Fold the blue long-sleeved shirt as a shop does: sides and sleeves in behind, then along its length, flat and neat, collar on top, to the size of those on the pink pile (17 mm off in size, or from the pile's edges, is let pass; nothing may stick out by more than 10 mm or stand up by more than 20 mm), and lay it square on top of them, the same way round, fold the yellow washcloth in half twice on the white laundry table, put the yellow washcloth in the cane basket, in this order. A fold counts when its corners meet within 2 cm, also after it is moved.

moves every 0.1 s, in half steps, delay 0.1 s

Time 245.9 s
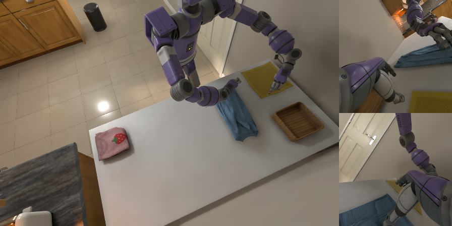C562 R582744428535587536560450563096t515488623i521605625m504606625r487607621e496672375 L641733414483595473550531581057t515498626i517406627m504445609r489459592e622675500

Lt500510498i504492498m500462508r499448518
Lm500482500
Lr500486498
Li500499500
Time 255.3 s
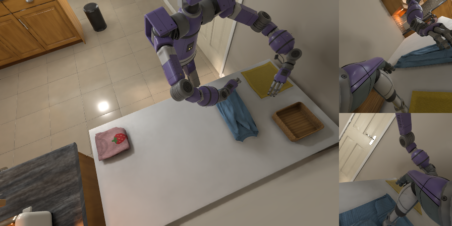C562 R582744428535587536560450563096t515488623i521605625m504606625r487607621e496672375 L641733414483595473550531581096t515512623i521394624m504393625r488393621e622675500

R502476509500518503500t500505502i500497501r500496501 L488490484487494500500t500494502i500504501r500504500
R502474509500522503500t500507502i500499500m500499500r500495500 L484488482484492499500t500498501i500502501r500503500
R502474509502524503500t500514503i500497501m500499501r500495500 L481488482482492499500t500491502i500503501m500503500r500504500
R499478508504524505500t500504500i500499499m500495500 L479488483482492499500t500482503i500509502m500507500
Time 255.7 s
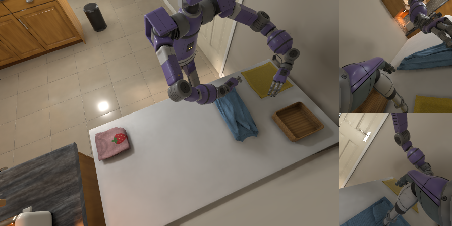C562 R583739430538587531570451552091t515496625i521599626m504604625r487601622e491672374 L638731409485591462546540579096t515507624i521397625m504396625r488397621e621676504

R499482506501526504500t500502499i500500499r500495500 L478488484480492500500t500497500i500505500m500504500r500504500
R496486505501526504500 L476488488480492500500i500502500m501500500
R494488505504528505500t500501499m500495500r500496500 L472490489480490500500t500497500i500502500m500502500r500503500
R495490504504528505500 L468490491481486502500t500503499i500500499r500502500
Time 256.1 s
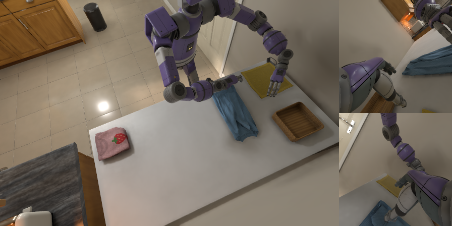C562 R582736431540588525580453538084t515498624i520595627m504599625r487597622e485676374 L633728406488586450542550576086t515502625i521402626m504399625r488401621e619679510

R494492502504530505500t500503500i501501498m500495500r500497500 L464492492482484503500t500497500i500502500m500502500r500504500
R491496502502530506500t500510501i500503499m500498500r500499500 L464492495484482502500t500486500i500508500m500504500
R490500500503530508500t500503500i500506498m500498500r500498500 L460494497485480504500t500499499i500503500m500505500r500504500
R490502500505530506500i500501499m500497500r500497500 L457498500489480506500t500502499m500505500
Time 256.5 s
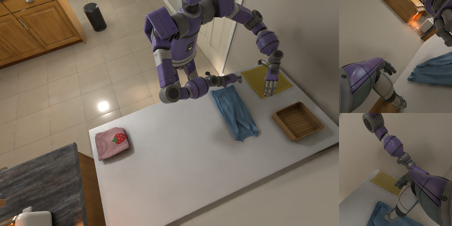C562 R580735431540590518589457515076t515505625i521598626m504594625r488594622e478684378 L625726404495578437529561573070t515492625i521410626m504404625r488405621e615683518

R489502498505532506500t500499500i500494499m500496500r500496500 L452502504495478506500t500499500i500502500r500504500
R486502495503530508500t500502500i500495500m500499500r500498500 L452504509499476508500t501483499i500510500m500505500
R486502495504532509500t500513500i500497501m500497500r500498500e490526520 L450504513500476510500t500498500i500503500r500504500
R485504497504532509500t500501500i500498500r500498500 L452506516507480510500t500499500i500501500m500503500
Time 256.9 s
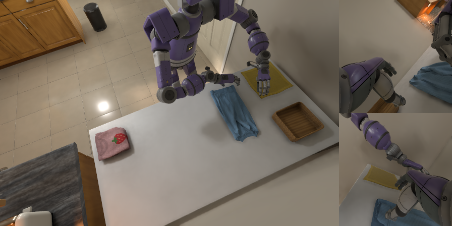C562 R578735430539591512592462494073t515505624i521594625m505591625r488591622e474692383 L616727405501576435514564576060t516487625i521414626m504409625r488409621e611685525

R484506495504530509500t500501500i500496500m499495500r500496500 L453510518514482509500t499506500i500499500m500504500r500504500
R481508492504530509500i500493499 L453514521517484509500
R481508492504530509500t500508500i500501500m500499500 L455516524517484509500t500500499r500503500
R482508493506530511500t500501500i501500500m500498500r500498500 L461516525519490508500t500498500r500502500
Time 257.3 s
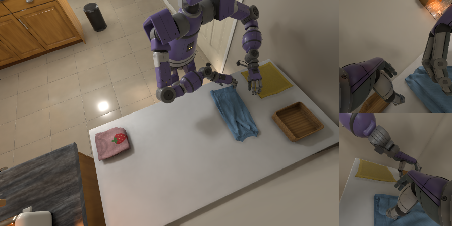C562 R573737428534594507590470468064t515509625i521589625m504586625r488587622e472698389 L604730411504584445497555584063t515491625i521414626m504414625r488413621e615678526

R481508495506530511500t500501500i500495500m500497500r500497500e503518520 L461518525523494507500t501487499i500506499m500504499r500503500
R481508492506530511500i500496500r500497500e503516518 L464518525523496507500t500499500i500503500m500503500
R480508490506530511500t500501500i500496500m500497500r500497500e505518519 L467518525524496509500t500491499i500504500m500504500r500503500
R481506492506528511500m500499500 L469518526523498507500t500504500i500501500
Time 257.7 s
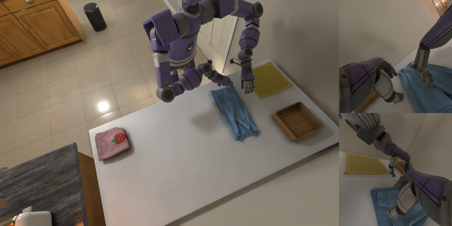C562 R569739426527596505582479447059t515510625i521586626m504584625r488584622e473702393 L596734417500592461490539592053t515485624i521417626m504417625r488416621e618673524

R481506492504526512500t500510499i500494500m500497500r500497500 L473518523522500506500t500502500i500502500m500502500r500503500
R481508492504526512500t500501500i500499500 L477516523522502506500
R480510493504526512500t500501500i500496500m500497500r500497500 L476516521522506506500t499500500i500502500m500502500r500502500
R481508492506526511500t500505500i500496500m500497500 L480516520522506506500t500495500i500502500m500501500
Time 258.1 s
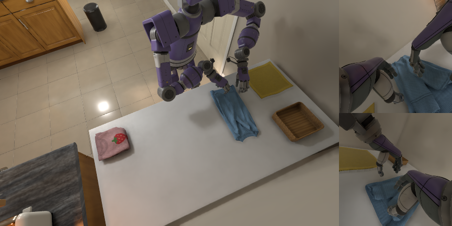C562 R564740424520598504571488431053t515514624i521583626m504581625r488581622e474705397 L590738423496597477490523597052t515487624i521420626m504419625r488419621e620672522

R481508492506524511500t501512498i500493499m500497499r500498500 L481514517522506506500t500498500i500502500m500502500r500502500
R483508491504524512500t500499500i500498500m500499500 L482514516521506504500t500495500i500503500
R481508492503522510500t500497500r500498500e508506511 L485514517518506504500t501490499i500507499m500504500
R482508493504520509500t499494501i500501500m500499500 L487514515516504505500t500499500i500501500m500501500
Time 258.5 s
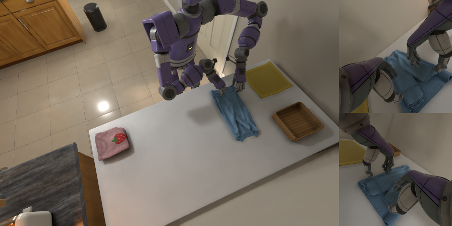C562 R560742422513599504560496420044t515520624i521578625m504579625r488580622e475708401 L586741427492599491494509599046t515483624i521422626m504421625r488421621e621671519

R485506494504518509500i500499500m500499500 L490512513515504503500t500503500m500501500
R490504497502512506500 L493508508510502503500
R496502498
hold
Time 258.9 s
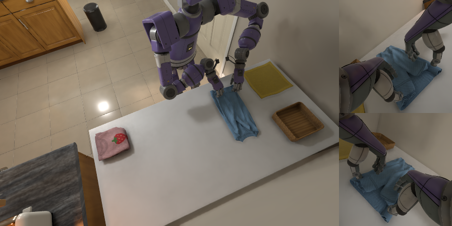C562 R557743422509599506550500414047t515516624i521578625m504578625r488578622e476709403 L584743429489599500495500600045t515483624i521423626m504422625r488421621e622671517

hold
hold
hold
R502500499
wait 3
R500506500 L500506500
R501514502 L500514500r500501500
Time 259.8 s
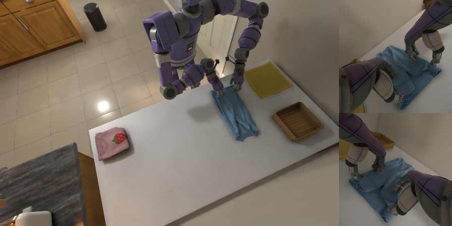C562 R557743421509599505551500414047t515516624i521577625m504578625r488578622e476708402 L584743429489599499495500600046t515483624i521423626m504422625r488421621e622671517

R500520503 L500520500
R498524501 L498522501
R498526501 L498524501
R498524501 L500524500
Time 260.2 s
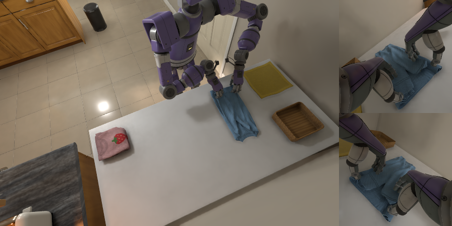C562 R557748421509599505551500414047t515516624i521577625m504578625r488578622e474709404 L584748430489599500495500600046t515484624i521423626m504422625r488422621e621673516

R500520503 L500520500
R498516501 L500516500
R500508500
R500504500 L500504500
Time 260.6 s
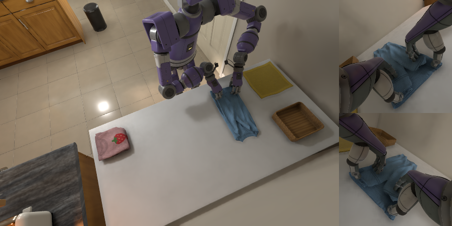C562 R557752422509599505551500414047t515516624i521577625m504578625r488578622e473710405 L584752429489599500495500600046t515484624i521423626m504422625r488422621e620675516

Re502496493
R500500500500498500500m500499500 L500500500
hold
hold
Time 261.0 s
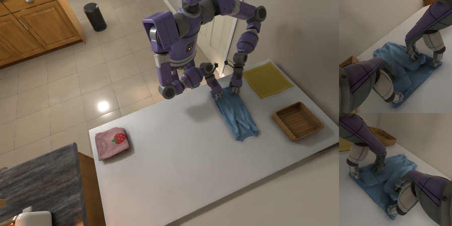C562 R557752422509599505551500414047t515516624i521577625m504577625r488578622e474709404 L584752429489599499495500600046t515484624i521423626m504422625r488422621e620675516

hold
R501502502 L500502500
R501506502 L500504500
R500506500 L498506501
R500506500 L498506501m500501500
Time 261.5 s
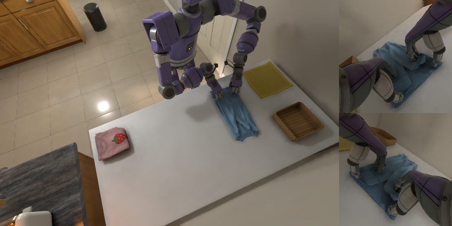C562 R557752422509599505551500414046t515516624i521577625m504577625r488578622e474709404 L584752430489599499495500600046t515484624i521423626m504422625r488422621e620675516

R500506500 L499506498
Rm500500501r500499500 L500506500
L498506501502502499500
R498506501t500503500i500498500m500499501r500498500 Lt500498500i500502500m500502501r499502500
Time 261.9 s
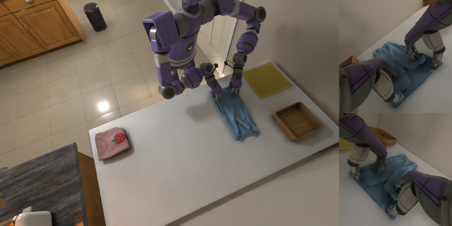C562 R557753422509599505551500414046t515516625i521577625m504577625r488577622e474709404 L584753429490600499496501600045t515484624i521423625m504423625r488422621e620676516

Rt501510499i500494499m500498500r500494500 Lt500491499i500506499m500502500r499506500
Rt502520496i500489498m500495499 Lt501480496i500511498m500505499
Rt502525494i500486498m500492499r500494500 Lt502474494i500515497m500507499r500506500
Rt501516496r500495500 Lt502482496i500511498r500505500
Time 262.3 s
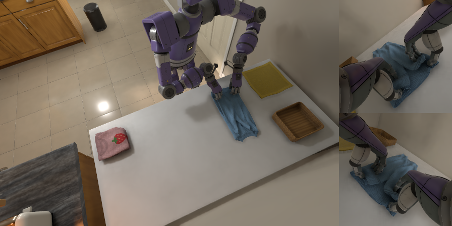C562 R557753422509599505551500414016t517537621i521565624m504571624r488571621e474709404 L584753429490600499496500600015t516463620i521435623m504429624r487429621e620676515

Rt500505499i500495499m500495500r500494500 Lt500494499m500505500r500505500
Rt499496502i500499500m500496501r500494500 Lt499503502i500501501m500504501r500506500
R500504500t499494503i500501501m500498501 L501506502t499507503i500500501m500502501
Rt499494502i500502501r500496500 Lt499507502i500499501r500505500
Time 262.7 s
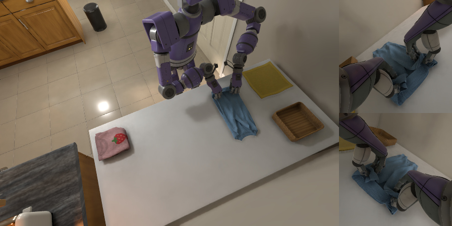C562 R557753422509599505551500414014t516536622i521563624m504567624r488565622e474709404 L584753429490600499496501600012t516463621i521438624m504433624r487435621e620676515

R498506501t499495502m500499501r500497500 Lt499505502m500501501
Lt500504501r500503500
Rt500496501i500502501m500500501r500501500 Lt500504501i500497501m500500501r500499500
Rt500494501i500504501m500503501r500506500 L501506504t500507501i500494501m500497501r500494500
Rt500492501i500506501m500504501r500508500 Lt500508501i500492501m500495501r500491500
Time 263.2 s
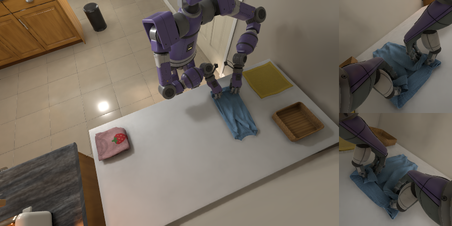C562 R557753422509599505551499414022t516529624i521566625m504567624r488564621e474709404 L584753429490600499496501600021t515470623i521436624m504433624r487436621e620676515

Rm500504501r500508500 Lt500507501i500493501
Rt499495500i500505500m500504501r500506500 Li500493501m500496502
R500504500m500504502r499504500 Lm500496502r500498500
Ri500503500m500505502r499503500 Li500494501
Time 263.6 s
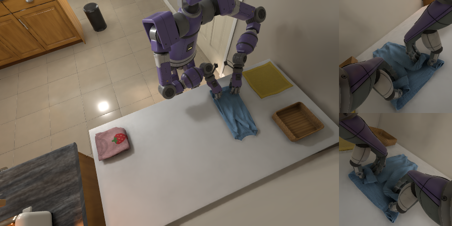C562 R557753422509599505551500414033t515523624i521571625m504569624r488572621e474709404 L584753429490600499496501600031t515477624i521430625m504431624r487429621e620676516

Rt500501500i500499500m500501502r500499500 Lt500499500i500499500m500499501r500501500
R499506498t501510499i500496500m500500501r500494500 Lt500493499i500503500r500506500
Rt502521495i500490498m500497499 L501504502t501485497i500507499m500502500
Rt503530490i500484496m500493498r500495500 Lt501479494i500511497m500504499
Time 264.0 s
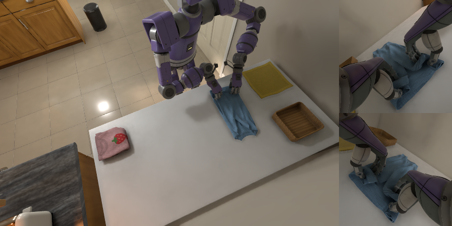C562 R557753422509599505551500414015t516536622i521565624m504567624r487568621e474709404 L584753429490600499496501600019t516467623i521434625m504432624r487434621e620676516

R500506500t502522492r500496500 L501506502t502480493i500512497m500506499r500502500
Rt501510496m500495500r500496500 Lt501486495i500510497m500506499r500503500
Rt500503500i499495499r500496500 Lt500495499i500504499m500503500
R498504501t499498501i499497500m500499501r500496500 L500506503t500500501i500502500r500503500
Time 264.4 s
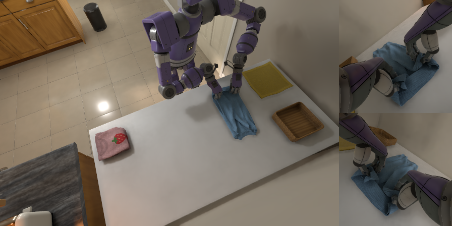C562 R557753422509599505551500414003t517544620i521561624m504563623r487564621e474709404 L584753429490600499496500600004t517457620i521439623m504437623r487437621e620676515

R498506501t499496502i500499500r500496500 Lt499503502i500501501m500500501
Rt499495502m500500501 Lt499505502i500500501r500502500
Rt499495503i500501501 Lt499506502r500502500
Rt499495502i500502501m500501502r500498500 Lt499505502i500498501r500502500
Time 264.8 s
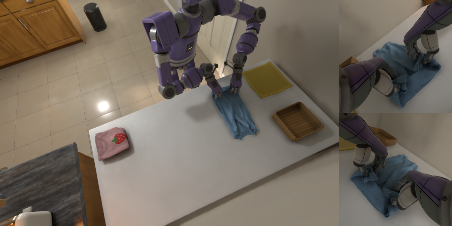C562 R558753422509599505551500414009t515538623i521561624m504562623r487561621e474709404 L584753429490600499496501600009t516462622i521440624m504437623r487439621e620676515

Rt500496501i500502501r500499500 Lt500504502
Rt500496501i500502501m500502502r500501500 Lt500504501m500499501r500500501
R498508501t500496501m500501502r500502500 Lt500505501i500498501m500499502r500497500
Rt500496501r500503500 Lm499501502
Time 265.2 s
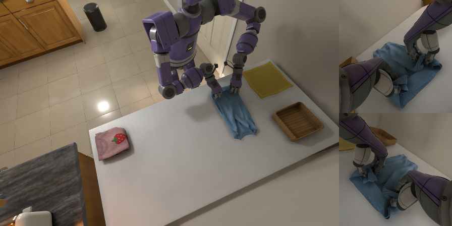C562 R558753422509599505551499414013t515534624i521562625m504562624r487561621e474709404 L584753429490600499496501600013t515466624i521440625m505437624r487439622e620676515

R498506501t500499501i500499501m500500502r500500501 Lt500501501i500500501m499500502r500499500
Rt500504499i500498500m500501501r500497500 Li500499500m500498501r500502500
R498506501t501516495i500492497m500498499 Lt501486496i500506498m500502499r500504500
Rt503526489i499486494m500494498r500496500 Lt502475490i499513495m500506498r500504500
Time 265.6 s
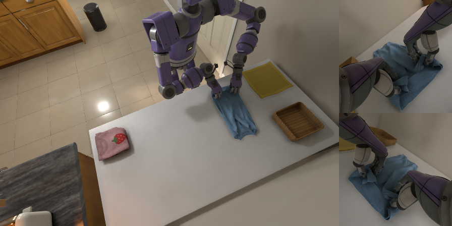C562 R558753422509599505551500414008t516537623i521559625m504561624r487560622e474709404 L584753429490600499496501600011t515465624i521441624m504437624r487440621e620676515

Rt503524490i499487495 Lt504469485i499517493m500508497
Rt504527486i499483493m500493498 L501504504t504473486i499517493m500508498
Rt504528486m500493498 Lt504473486r500501500
Rt504528485i500481492m501492498 L501506502i500518493
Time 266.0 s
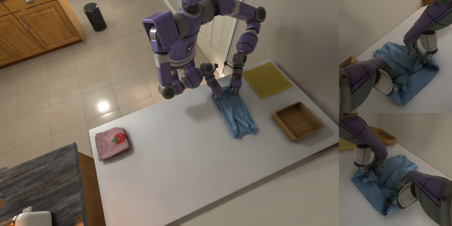C562 R558753422509599505551500414002t516542622i520559625m504559623r487557622e474709404 L584753429490599499496500600001t516458622i520442624m504441623r487442622e620676515

R498506501r500499500 Lt504472485i500520492m501507497r500502500
Rt504529484i499480492m501491497r500498500 Lm501508497r500503500
Lt503471485
hold
